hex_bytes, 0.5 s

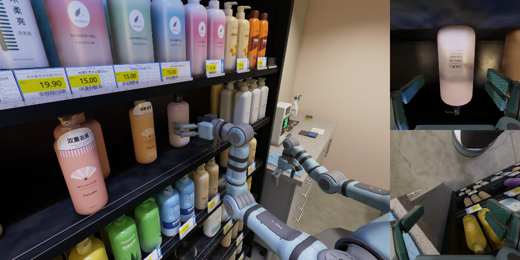R 493 671 853, 0 100 0, -93 0 -37, 120. L -34 247 660, -73 9 67, -68 0 -74, 120. Camera 1598, 0 39 92, 100 1 0

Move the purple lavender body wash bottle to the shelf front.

80080080080080080000079782EA3B805718800000
